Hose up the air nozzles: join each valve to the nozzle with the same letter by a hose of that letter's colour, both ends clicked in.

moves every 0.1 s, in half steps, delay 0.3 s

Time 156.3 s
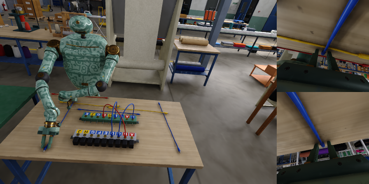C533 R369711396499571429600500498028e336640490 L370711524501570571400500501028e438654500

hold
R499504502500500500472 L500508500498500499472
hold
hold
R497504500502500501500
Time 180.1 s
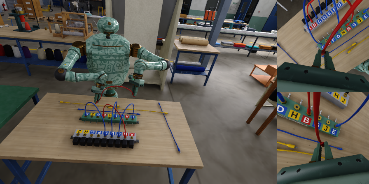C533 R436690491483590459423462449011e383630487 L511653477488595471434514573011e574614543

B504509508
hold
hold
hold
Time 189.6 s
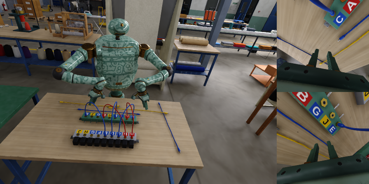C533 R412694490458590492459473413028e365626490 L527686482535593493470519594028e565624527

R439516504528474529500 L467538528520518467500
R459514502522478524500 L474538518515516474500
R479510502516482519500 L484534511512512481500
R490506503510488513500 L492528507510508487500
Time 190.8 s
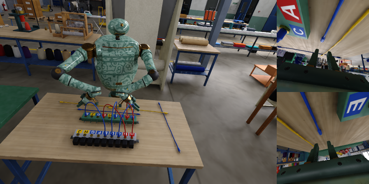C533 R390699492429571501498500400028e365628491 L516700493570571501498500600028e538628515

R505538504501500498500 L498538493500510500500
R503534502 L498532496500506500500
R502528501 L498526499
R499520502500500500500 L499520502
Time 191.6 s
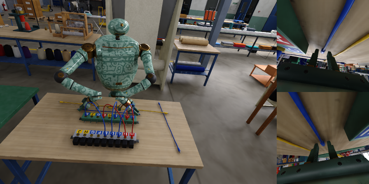C533 R391711493429570502498501400028e368636493 L516712491571571495507499600028e536639519

R502504501498500499472 L500500500499500502471
hold
L501500498498500499500
hold
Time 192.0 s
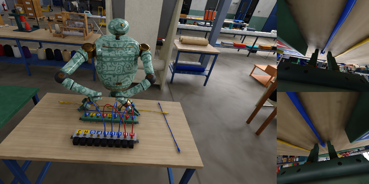C533 R391711493429570502498501400021e368636493 L516712491570571495507499600018e536639519

R501506496500500497500
hold
hold
hold
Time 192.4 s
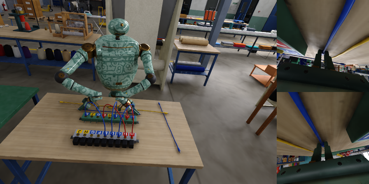C533 R391711494429570502498501400011e368636493 L516712491571570495507500600010e536639519

R501502496498500496500 L500498497499500502500
R499480494497500488500 L500486497495496506500
R499452492496502479500 L500468497490490513500
R500418487497504470500e428446526 L494450501486484522500e544466498
R501394478496506462500 L490438503481478528500e554458501
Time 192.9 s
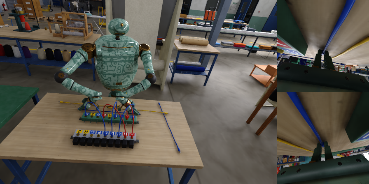C533 R391710493432573502498500400011e365635494 L516711490569572494506502600010e537638519

R502388467494506458500 L486434502479474532500e553456502
R506392455494506458500 L480434503478474533500e548458506
R510396440494506455500 L475436504476474535500e546462509
R514400428494506455500 L469440504476474535500e540470510
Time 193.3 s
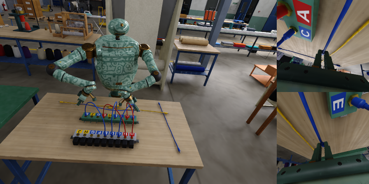C533 R392689488454589500494497400011e348621501 L514698491554584493489515598010e548630519

R520408417494506455500 L465444504476472535500e534478511
R526416409494506455500 L460446503476472535500e529482512
R532430401494506455500 L457452500474472535500e523492512
R538442396492506454500 L456458499472472537500
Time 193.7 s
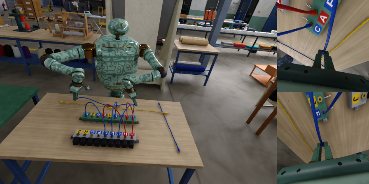C533 R395667473486599497488495401011e340611510 L507685491533593486464526589010e557623521

R547460395492504457500 L454466495474472538500
R555476391491504458500 L450472490474472538500
R564498395493506460500 L453482482475472536500
R572516401493506460500 L455492476475474536500
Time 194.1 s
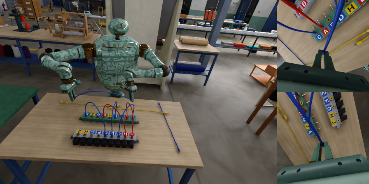C533 R403654450520598493483496402011e342610506 L497675491511595472438529573010e561622524

R579538414493506462500 L458504469474474535500
R586558429492506467500 L463512462475474534500
R588574446494504471500 L471522456477478530500
R588586463496504475500 L479532452477480528500
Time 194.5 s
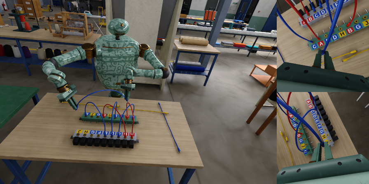C533 R418656428548587487478498402011e353618496 L487673486494589455417520552010e561629526

R585594484496504479500 L487542450479482524500
R578598499496504482500e544558498 L492548451483484522500
R564586508498502486500 L497550458487488518500
R549570514499500492500 L502548467489492512500
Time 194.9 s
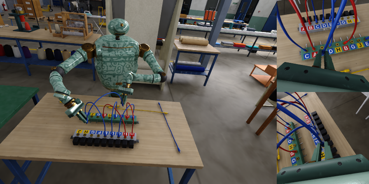C533 R436673419563575483475499403011e366631491 L482680475484578440407508535010e559641531

R532550514 L503542480492494507500
R517528510500500497500 L503534490498496503500
R507512508 L502520497499498502500
R500504503
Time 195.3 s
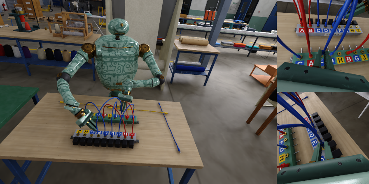C533 R447688420568570481474499403011e373639492 L481689467481571432404500527010e557648535

hold
hold
R499508502 L498508503
R498518503 L495516504
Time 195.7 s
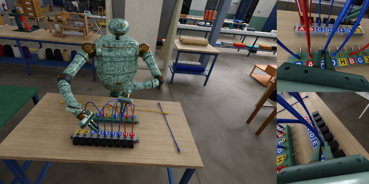C533 R448690421569570481474500403011e373641492 L481692467481571432404500526010e557650536

R498522503 L495518504
R498520503 L498514503
R499514502 L499510502
R500508500 L500508500
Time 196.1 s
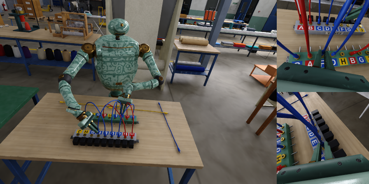C533 R447694421569570481474500403011e374642493 L481695467481571432404500526010e556651536

R500508500 L500508500
R499510502 L502510501
R500510503 L500510503
R502510501 L500510503
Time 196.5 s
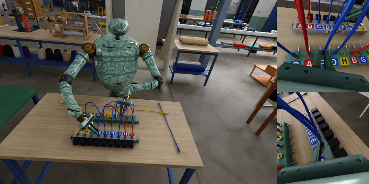C533 R447696421569570481474500403011e375643493 L481697467481571432404500526010e556652537

hold
L500508500
hold
hold
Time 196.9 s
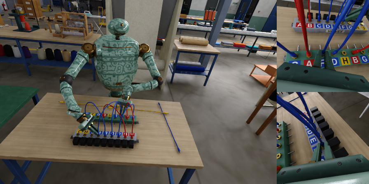C533 R447697421570569481474499403011e375644493 L481698467481570431404500526010e555653537

R502516501 L500514500
R502526501 L499522502
R499530502 L500528503
R499534502502500504500 L500534503
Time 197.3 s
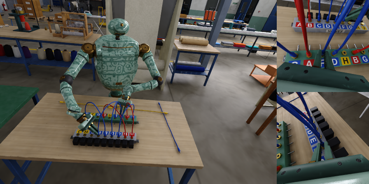C533 R447697421570569481474499403011e376644493 L481699467481570431404500526010e555653538

R500536503 L502536501
R500538503 L500532500
hold
hold
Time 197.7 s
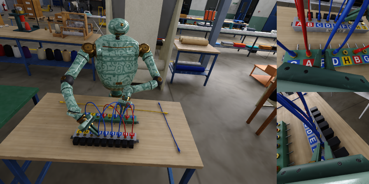C533 R447699421570568479473499404011e377645494 L481700467481568429403500526010e555654539

hold
R499516502 L500516500
R500504500 L500506500e500488490
R500498500 L500500500
R502492501 L500494500
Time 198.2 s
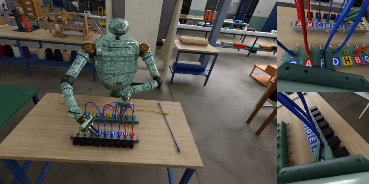C533 R447699421570568479473499404011e376646494 L481701467481568429403500526010e555655539

hold
hold
R500498503500500500500
hold
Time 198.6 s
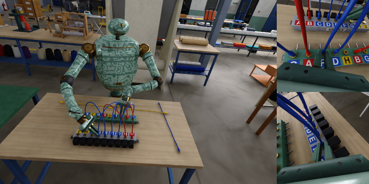C533 R447699421568570481474500404011e376645493 L481701467481571432404500526010e555653537

hold
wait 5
R500498503500500500513 L500494500497500500518
hold
hold
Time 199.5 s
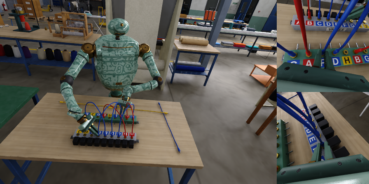C533 R447699421568571481474500404011e376644493 L481701467481571433404500526010e555653537

R492492501 L503496510
R482478504500500497500 L504484518
R475462506 L505474524501502498500
R470452510500500500500 L506470525505504494500
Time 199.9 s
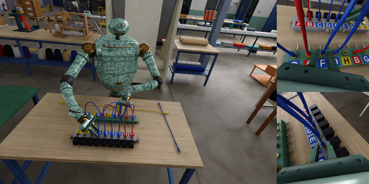C533 R447699421568571481474500404024e376644494 L481700467481571432404500526028e556653538

R467428510499498504500 L510466520510508487500
R468406513498496506500 L512462517514514481500
R471390518498494509500 L522462517516520475500e517448470
R476386525498492513500 L534466515518522473500
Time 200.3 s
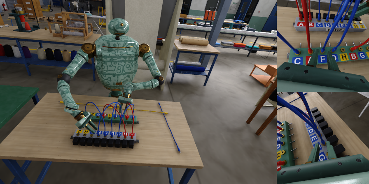C533 R441690423568571481474499404024e367639495 L482694472482573434404502529028e559650537

R485388534496490519500 L551472516520522470500
R493392542495488524500 L567478518524524468500
R503400552493484530500 L581482518525526466500
R512416564492482534500 L594486521525528464500
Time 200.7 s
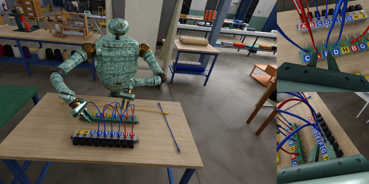C533 R436666427563576482478495403024e358626495 L488686475487583445411515544028e563639532

R521438576491480538500 L608492523525528464500
R526458585490478543500 L618496523526528462500
R532480591489478544500 L622500524526526462500
R534502595489476544500 L621502526525526464500
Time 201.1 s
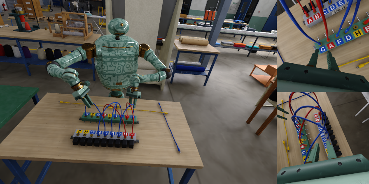C533 R437646442543589483495484401024e357615493 L510683480503593464431528566028e572627534

R536522599489476544500 L618504529525526466500
R534538598489478544500 L614506528522524467500
R534552595489478544500 L608510526521522468500
R532562591489478544500 L601510526521522468500
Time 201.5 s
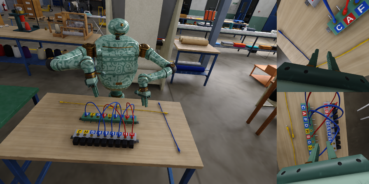C533 R443645460518596481515478404024e366607486 L533683485520595476451530582028e580621541

R528570586492478541500 L591512526520520470500
R524576581491480538500 L582514524519520472500
R522584574491480538500 L573518522518520473500
R521586568491480538500 L566522519518520473500
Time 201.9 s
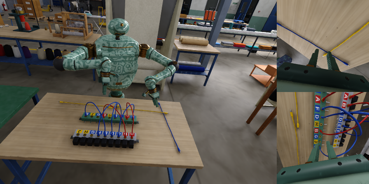C533 R450657480489596473538478410024e389602478 L555685490538591486474525593028e585619548

R519592562492482537500 L557528518519520472500
R515596554491482536500e626560532 L547532518519520472500
R509590542490482533500e601568538 L532534514516520475500
R504576528492484527500e574560538 L520532510513516480500
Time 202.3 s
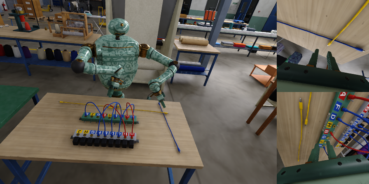C533 R455676496466586463556487418024e420607479 L571690495555583491493515599028e587621551

R502556517496488519500e547546530 L511526506509512484500
R501540508498492513500e526536522 L503522502507510488500
R500522503500496507500 L500512500503506492500
R499508502500498503500
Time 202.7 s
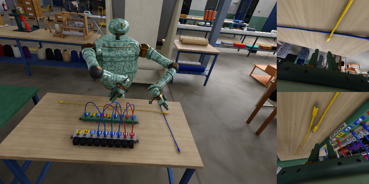C533 R456695503452574452567496426024e438620487 L578698497567574492508504600028e585625550

hold
hold
hold
hold
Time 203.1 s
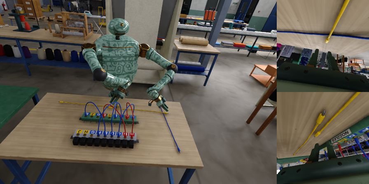C533 R456699504449571450570499428024e440622489 L578700497570571491512501599028e584627549

R502516501500500500493 L498516503501506498500
R505534504 L496532505503512500500
R505540504 L498540503502512501500
R503538502500500500500 L499538502500510500500
R499532502 L499530502
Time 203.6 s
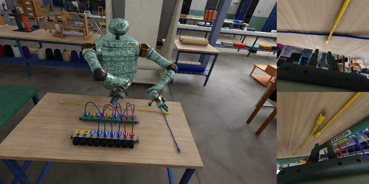C533 R457702504450571451570500428017e440626490 L578703498570570489515500599028e583628549

R499524502e491528506 L498524503
R500516500 L497516500
R500512500 L498512499
hold
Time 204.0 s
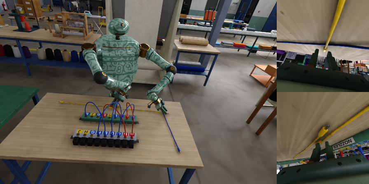C533 R457710504449571451570500428017e439633492 L578710498569570485521500598028e582632549

hold
hold
L500504500
L500506500
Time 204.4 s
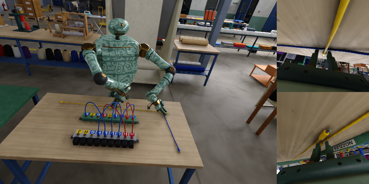C533 R457710504449570450570499428016e439633492 L577712498569570485521500598028e581633549

hold
hold
R500510500503500500483 L502508501500500503472
hold
hold
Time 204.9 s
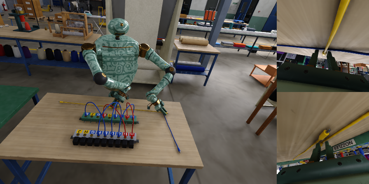C533 R457710504449570450570499428017e440633492 L577712498570570485521500598028e581633549

L502508497
hold
hold
R495484504506504499500
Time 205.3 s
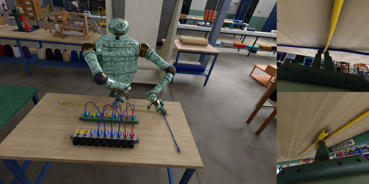C533 R458710504449569449570499429000e440633492 L577712498569570485521500598011e581633549

R493458502506510499528
R494454498503528500500
R492466501503544500500 L503508500500500500500
R492478501503552500500e490478487
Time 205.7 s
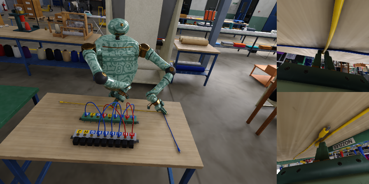C533 R457706504448570452568500426000e440629491 L577712498569570486521500598011e581633549

R488486499502554501500e484488488
R487492500502554501500
R487494500502552501500
R487496500503544500500
